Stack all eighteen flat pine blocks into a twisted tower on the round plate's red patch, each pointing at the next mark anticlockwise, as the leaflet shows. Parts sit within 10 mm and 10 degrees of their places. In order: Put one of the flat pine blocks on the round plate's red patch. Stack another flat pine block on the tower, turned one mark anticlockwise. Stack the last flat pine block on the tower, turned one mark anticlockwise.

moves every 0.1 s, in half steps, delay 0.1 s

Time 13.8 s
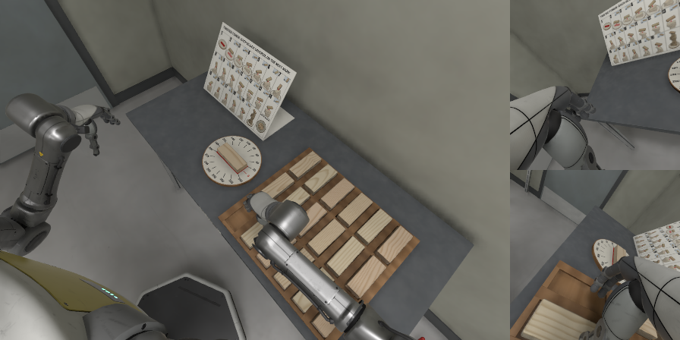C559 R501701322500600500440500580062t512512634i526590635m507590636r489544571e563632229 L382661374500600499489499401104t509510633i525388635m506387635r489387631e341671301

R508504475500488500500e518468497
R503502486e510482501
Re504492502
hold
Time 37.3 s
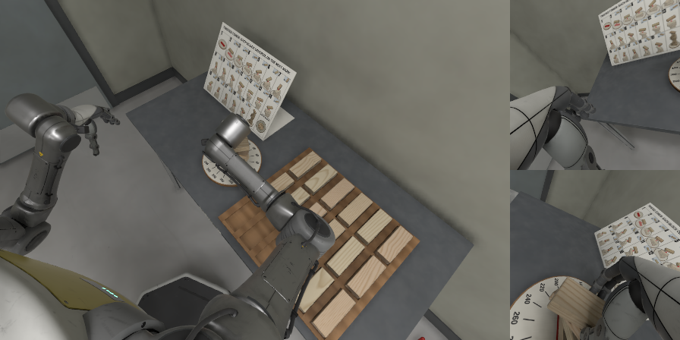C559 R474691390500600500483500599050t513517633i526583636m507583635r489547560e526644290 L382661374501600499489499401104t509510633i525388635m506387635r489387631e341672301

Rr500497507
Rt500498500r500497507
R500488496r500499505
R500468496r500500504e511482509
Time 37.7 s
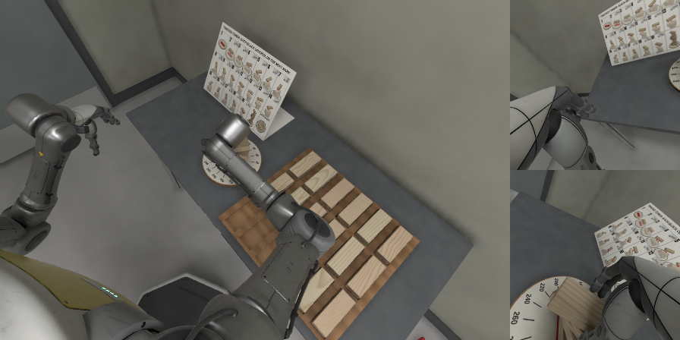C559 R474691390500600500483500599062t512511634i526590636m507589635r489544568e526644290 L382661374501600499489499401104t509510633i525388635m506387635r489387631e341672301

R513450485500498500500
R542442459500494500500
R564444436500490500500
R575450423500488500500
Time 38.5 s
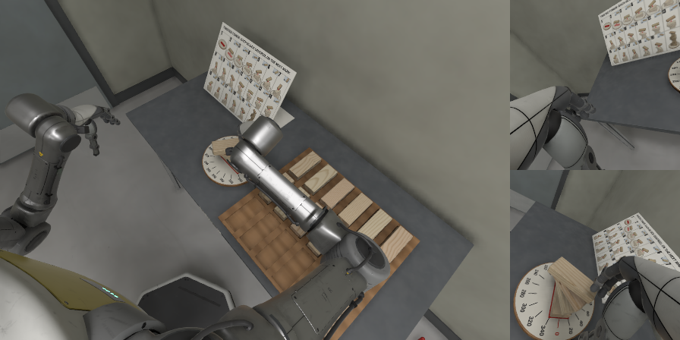C559 R495674368500600501471499596062t512512634i526590636m507590635r489544571e553634268 L382661374501600499489499401104t509510633i525388635m506387635r489387631e341672301

R574496407498488500500
R572504405498486500500e560452400
R570510403498486500500
R566516404498488500500
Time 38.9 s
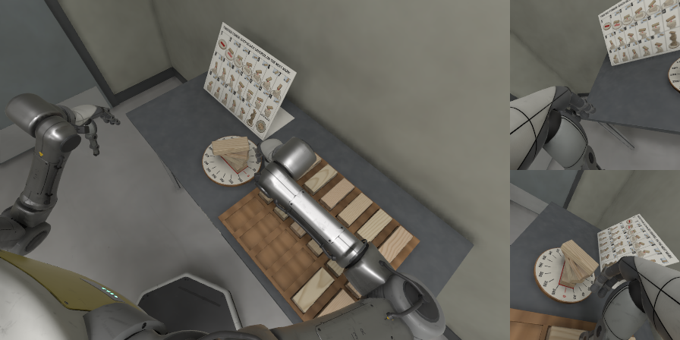C559 R510673349500600501462499593062t512512634i526590636m507590635r489544571e565625246 L382661374501600499489499401104t509510633i525388635m506387635r489387631e341671301

R562520402498488500500
R560524400498486500500
R558526400498486500500
R554530400498488500500
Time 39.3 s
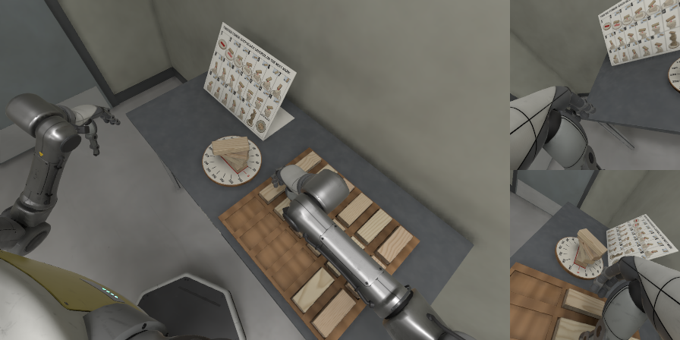C559 R523678329500600501454499589062t512512634i526590636m507590635r489544571e571613225 L382661374501600499489499401104t509510633i525388635m506387635r489387631e341671301

R550534401498488500500
R546538401498488502500
R542540399498488502500
R538540399498486500500
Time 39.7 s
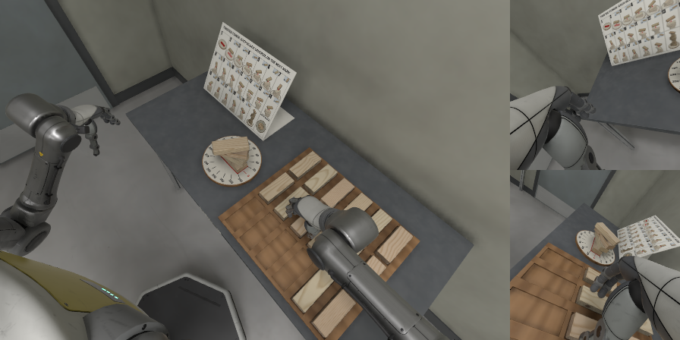C559 R534685308499600500446499584062t512512634i526590636m507590635r489544571e573599209 L382661374501600499489499401104t509510633i525388635m506387635r489387631e341671301

R532542398500486500500
R526544398500488500500
R520546401498488500500
R515542411498490498500
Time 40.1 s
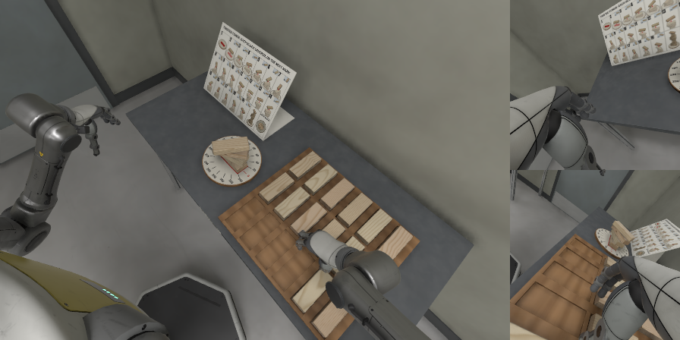C559 R540695287499600501438499579062t512512634i526590636m507590635r489544571e572587202 L382661374500600499489499401104t509510633i525388635m506387635r489387631e341671301

R510534429498492498500
R505524448498494500500
R502512470
R499504486
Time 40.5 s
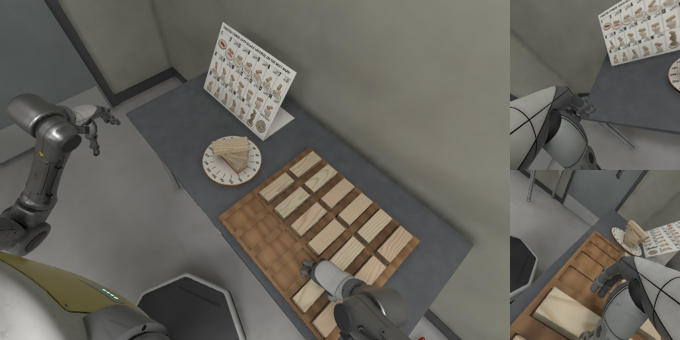C559 R542702273500600500434499575062t512512634i526590636m507590635r489544571e572584201 L382661374500600499489499401104t509510633i525388635m506387635r489387631e341671301

hold
hold
hold
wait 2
R494498500
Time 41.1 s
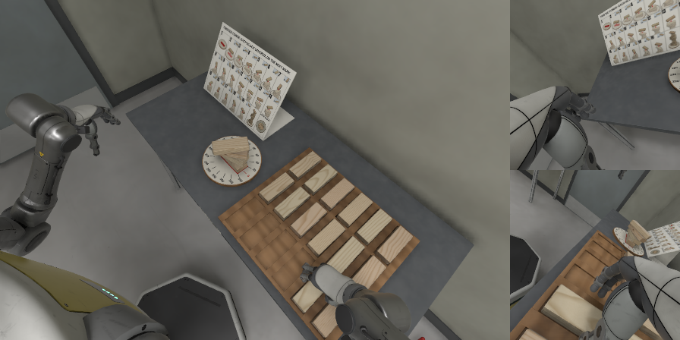C559 R542702272500600500434500575062t512512634i526590636m507590635r489544571e572584201 L382661374500600499489499401104t509510633i525388635m506387635r489387631e341671301

hold
hold
hold
R496512500500498500500
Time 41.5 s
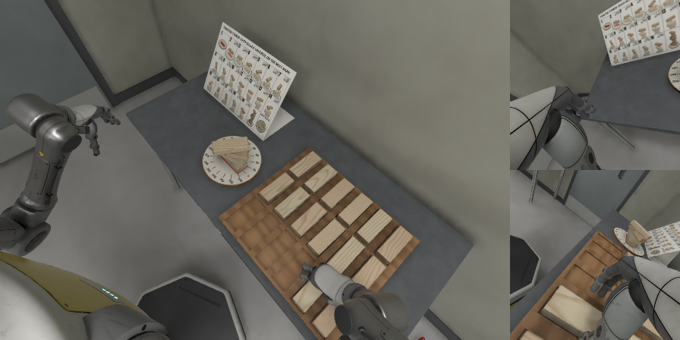C559 R542702272500600500434500575062t512512634i526590636m507590635r489544571e571584201 L382661374500600499489499401104t509510633i525388635m506387635r489387631e341671301

R496528500t500502500i500499500m500498500
R496536500t501505500i500495500m500495500
R498534500t501509500i500492500m500491500
R498526498t501504500i500490500m500495500
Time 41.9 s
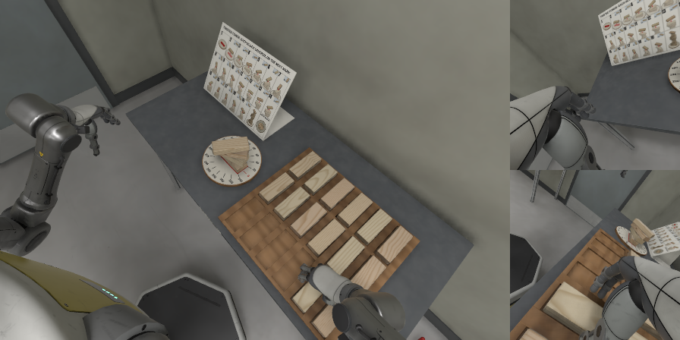C559 R541708273499600499433500575055t513515634i526587636m507586636r489544571e571591201 L382661374500600499489499401104t509510633i525388635m506387635r489387631e341671301

R498516498t501504500i500495500m500495500
R500508498t500504499m500497499
R498498500t501517498i499494499m499492498r500500498
R498478500t502527494i499487497m499487496r500500497
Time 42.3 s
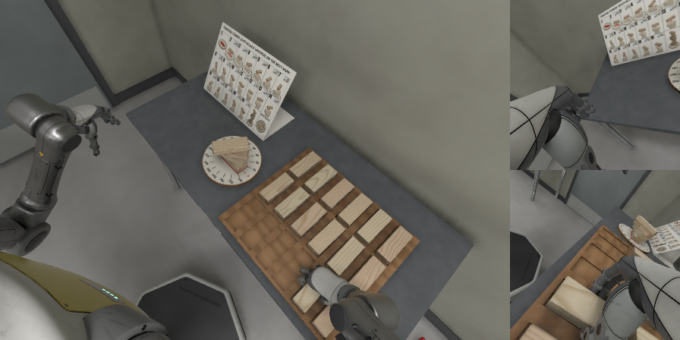C559 R542711273499600500434500575047t513518634i526582636m507582635r489544571e571593201 L382661374500600499489499401104t509510633i525388635m506387635r489387631e341671301

R498456504t502530493i498485497m499485496r500500497
R498432526t502529493i499484497m500484496r500500497
R493416555500502500500t502527493i499486497m500485496r500500497
R485420577500504500500t502525494i499488497m500487496r500500497
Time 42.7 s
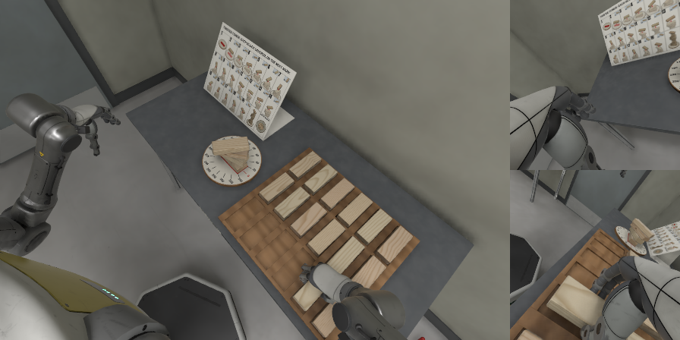C559 R542701276500600500434500575044t514520634i526580635m507580635r489544567e572585202 L382661374500600499489499401104t509510633i525388635m506387635r489387631e341671301

R471432588500506500500t501522495i499490498m499489497r500501497
R460446593t501519496i499491498m499490497r500501497
R454452595502504500500t501518497i499492499m499491498r500501497
R452458595502506500500t501517497r500501497
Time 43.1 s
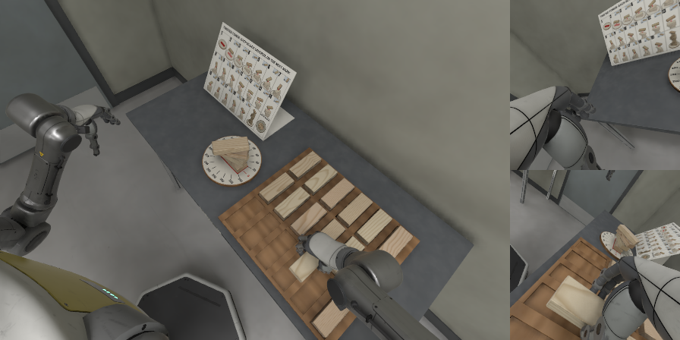C559 R536688295500600499436500577045t513519634i526580635m507580635r489545563e573591208 L382661374500600499489499401104t509510633i525388635m506387635r489387631e341671301

R448462595502506500500t501517497
R444466596502504500500t501516497r500501499
R442470598502504500500t501516498i499492499m500492498
R440474598502504500500t501516498
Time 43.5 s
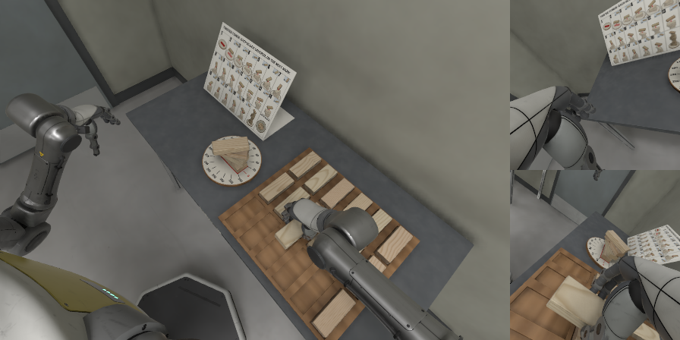C559 R525681315499600499439500579045t513519634i526580635m507581636r489546560e573606222 L382661374500600499489499401104t509510633i525388635m506387635r489387631e341671301

R440478596502506500500t500516498i499493499
R438482594t500516497
R436484594502504498500t500515497
R434486594502506498500t500514497
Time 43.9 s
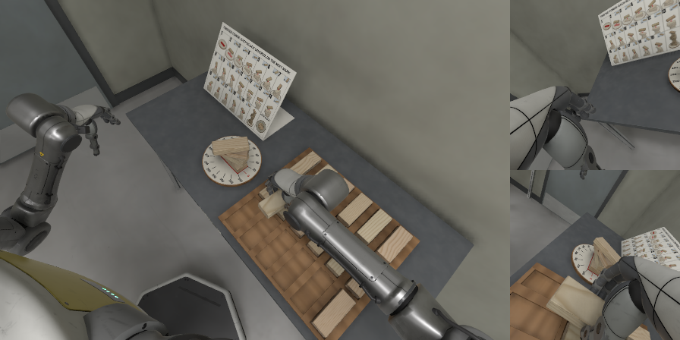C559 R513677336499600499442500581045t513519634i525580636m507581636r489546560e569619242 L382661374500600499489499401104t509510633i525388635m506387635r489387631e341671301

R434488592502506500500t500514498
R434492592502504500500t500516497
R432496592502504500500t500518497i499492499
R429498591502506500500t500518497m500491498
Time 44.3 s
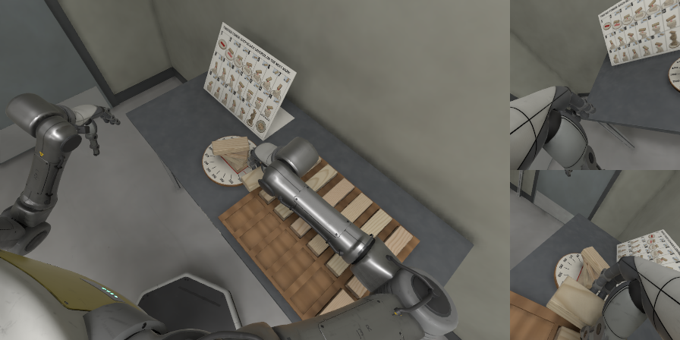C559 R500675356500600499445500583045t513519634i525580636m507581636r489546560e559627264 L382661374500600499490499401104t509510633i525388635m506387635r489387631e341671301

R431500590t500518497
R429504589502504500500t500517497
R431506586502504500500t500516497
R437506578502506500500t500516497m499492497
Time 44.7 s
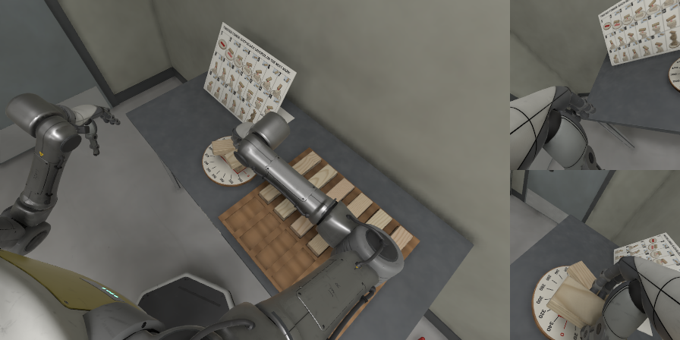C559 R485676376499600499447501585045t513519634i525580636m507581636r489546560e545631284 L382661374500600499490499401104t509510633i525388635m506387635r489387631e341671301

R446506567t500515498i500493499m499492498
R459506549t500515498
R474504530504502500500t500516497m500492498
R489502513t500516497
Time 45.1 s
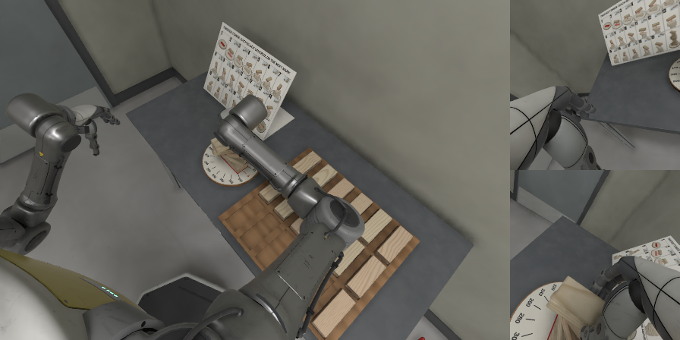C559 R474678389500600499449501586045t513519634i526580636m507581636r489546560e535632294 L382661375500600499489499401104t509510633i525388635m506387635r489387631e341671301

Rt500515497
Rt500515498
Rt500515498
Rt500515497
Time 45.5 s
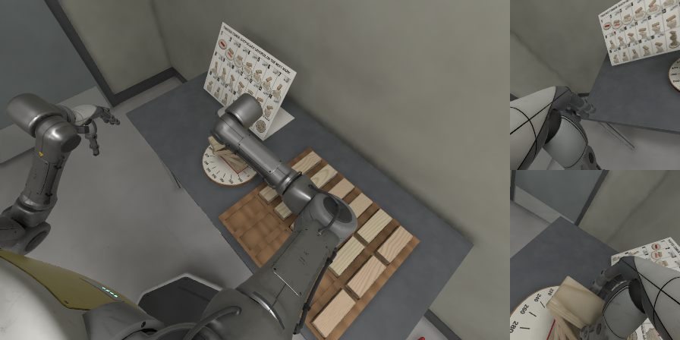C559 R474678390500600500450500587045t513519634i526580636m507580636r489546560e534632294 L382661374501600499489499401104t509510633i525388635m506387635r489387631e341671301

Rt500515497
R504498496t500515497m500493498
Rt500515498m500492498
Rt500516497
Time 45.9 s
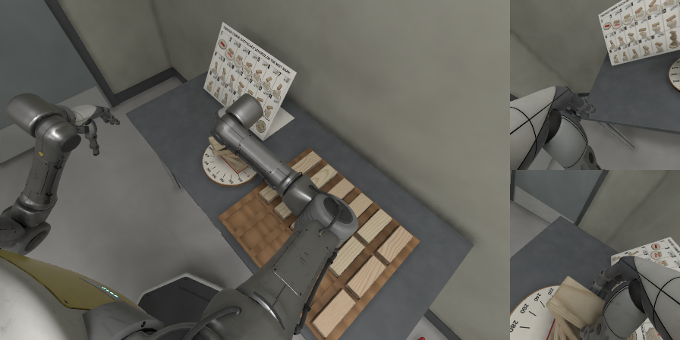C559 R474678390500600500450500587045t513519634i526580636m507581636r489546560e535632294 L382661374501600499489499401104t509510633i525388635m506387635r489387631e341671301

Rt500517497
Rt500517497
Rt500516497
R502504498t500516498
R502518498t500516497
R502526498t500516497
R500524496t500515497
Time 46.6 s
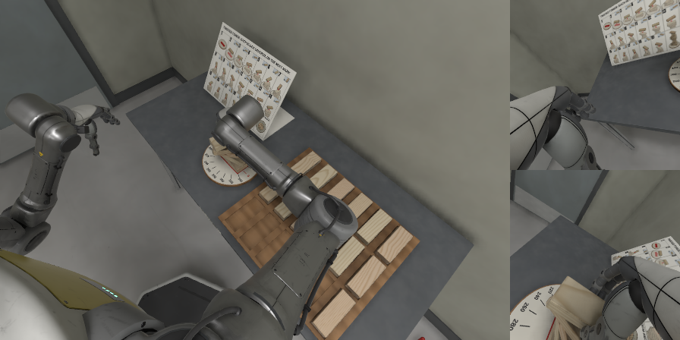C559 R474681390500600500450500587045t513519634i526580636m507581636r489546560e534633294 L382661374501600499489499401104t509510633i525388635m506387635r489387631e341671301

R500518496t500508499i499496499m500496499
R500512496t500500501i500499500m500499500
R502506498t500499500i500501500m500501500
hold
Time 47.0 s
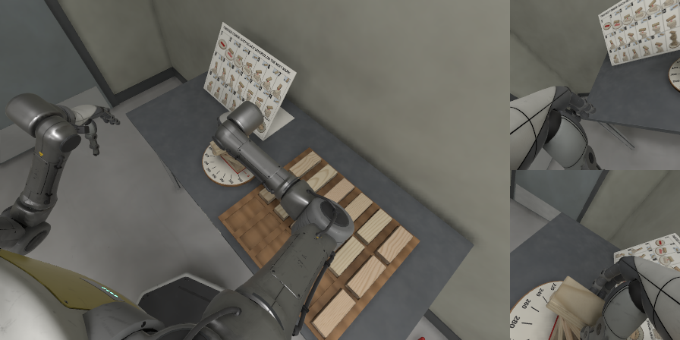C559 R474685390500600500450500587047t513517634i526581636m507581636r489546560e533635293 L382661374501600499489499401104t509510633i525388635m506387635r489387631e341671301

Rt500500499i500502500m500501500
R500498498m500501500
Rt499496500i500505500m500505500
Rt499492500i500508500m500508500r500498505
Rt499494500r500499506
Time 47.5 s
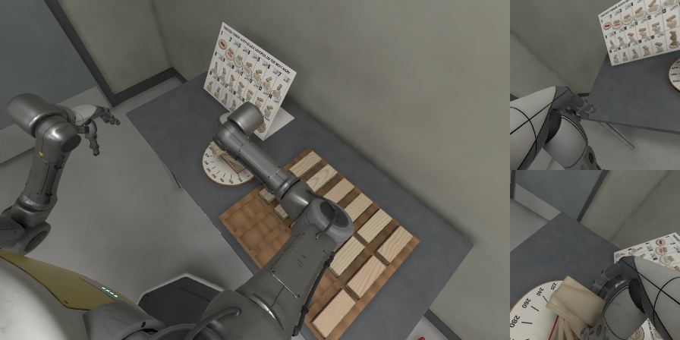C559 R474685390500600500450500587054t513515634i526585636m508585636r489546561e533635293 L382661374501600499489499401104t509510633i525388635m506387635r489387631e341671301

Rt500498500m499503500r500499506
R500494498t500501500r500499506
R500476498e507482510
R508454494r500499503
